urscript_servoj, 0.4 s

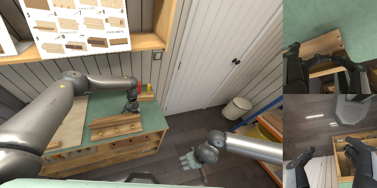R joints 43 67 -89 128 -63 -39 40, 261 -281 900, -1 0 -100, -20 98 1, 83, tips 0 -51 145, 23 50 147, 0 49 147, -23 50 147. L joints 84 11 -116 69 -64 3 -131, 579 86 946, 0 3 -100, -20 -98 -3, 2, tips 0 12 129, 23 -83 143, 0 -7 130, -23 -86 141. Torso joints 918. Base. Head 2 47. Camera 135 1 1644, 68 3 -73, 4 -100 0
servoj([0.7519, 1.1607, -1.5583, 2.2270, -1.1075, -0.6808, 0.6969]) # right
rq_move(88) # right
set_thumb([0.000, -0.051, 0.145]) # right
set_index([0.023, 0.050, 0.147]) # right
set_middle([0.000, 0.049, 0.147]) # right
set_ring([-0.023, 0.050, 0.147]) # right
servoj([1.4698, 0.1886, -2.0218, 1.2067, -1.1220, 0.0476, -2.2874]) # left
rq_move(251) # left
set_thumb([0.000, 0.012, 0.129]) # left
set_index([0.023, -0.083, 0.143]) # left
set_middle([0.000, -0.007, 0.130]) # left
set_ring([-0.023, -0.086, 0.141]) # left
set_torso([0.918])
set_base([0.000, 0.000, 0.0000])
set_head([0.0403, 0.8200])

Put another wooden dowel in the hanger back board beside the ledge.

servoj([0.7527, 1.1579, -1.5584, 2.2278, -1.1110, -0.6821, 0.7016]) # right
rq_move(87) # right
set_middle([0.000, 0.050, 0.147]) # right
servoj([1.3997, 0.0593, -2.0564, 1.0799, -1.0790, 0.0471, -2.3353]) # left
rq_move(255) # left
set_thumb([0.000, 0.009, 0.127]) # left
set_middle([0.000, -0.003, 0.128]) # left
set_ring([-0.023, -0.086, 0.142]) # left
set_base([0.000, 0.000, -0.0006])
set_head([0.0378, 0.8202])
